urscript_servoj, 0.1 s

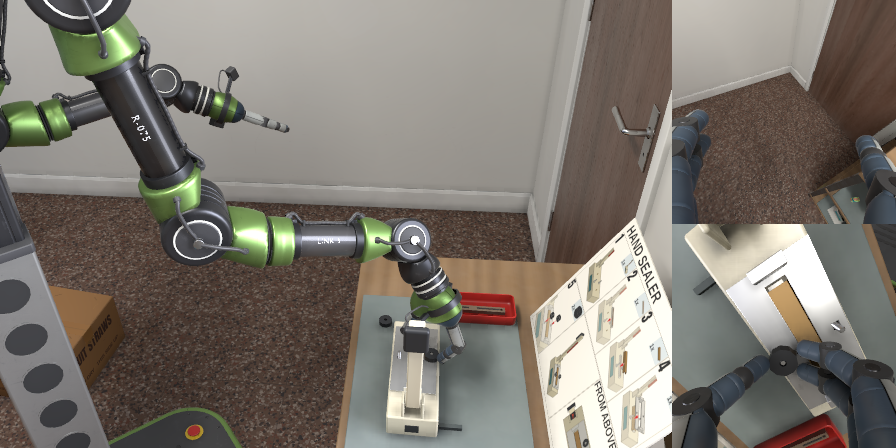R joints 17 5 72 -36 -56 -116, 484 -402 88, -2 1 -100, -40 92 2, 24, tips 0 -22 145, 12 20 146, -12 18 146. L joints -1 -29 122 39 -38 69, 470 206 300, 78 26 -57, 31 -95 0, 126, tips 0 75 145, 12 -74 147, -12 -74 147. Torso joints 813. Base. Camera -88 -1039 1010, 41 69 -60, 84 -54 -3
servoj([0.3022, 0.0916, 1.2570, -0.6244, -0.9692, -2.0259]) # right
rq_move(207) # right
set_thumb([0.000, -0.022, 0.145]) # right
set_index([0.012, 0.020, 0.146]) # right
set_middle([-0.012, 0.018, 0.146]) # right
servoj([-0.0254, -0.5105, 2.1319, 0.6863, -0.6699, 1.2111]) # left
rq_move(0) # left
set_thumb([0.000, 0.075, 0.145]) # left
set_index([0.012, -0.074, 0.147]) # left
set_middle([-0.012, -0.074, 0.147]) # left
set_torso([0.813])
set_base([0.000, 0.000, 0.0000])

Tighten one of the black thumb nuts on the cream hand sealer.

servoj([0.3785, 0.0323, 1.3252, -0.2627, -0.6979, -2.7368]) # right
rq_move(209) # right
set_thumb([0.000, -0.020, 0.145]) # right
set_middle([-0.012, 0.019, 0.146]) # right
servoj([-0.0253, -0.5091, 2.1307, 0.6854, -0.6705, 1.2116]) # left
set_base([0.000, 0.000, -0.0003])
